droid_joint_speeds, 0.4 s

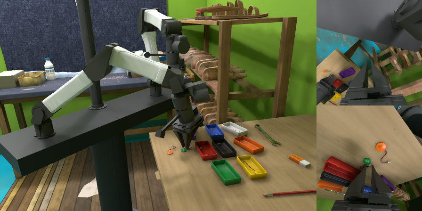R joints 38 57 56 53 77 -46, 468 22 14, 5 31 -95, -100 8 -2, 15. L joints 20 -17 122 75 90 39, 203 218 165, 0 0 -100, -33 94 0, 8. Camera 946 -594 449, -66 67 -34, 73 68 -5

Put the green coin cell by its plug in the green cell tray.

[0.01, 0.00, 0.00, 0.04, -0.04, 0.01, 1.00, 0.00, 0.00, 0.00, 0.00, 0.00, 0.00, 0.89]
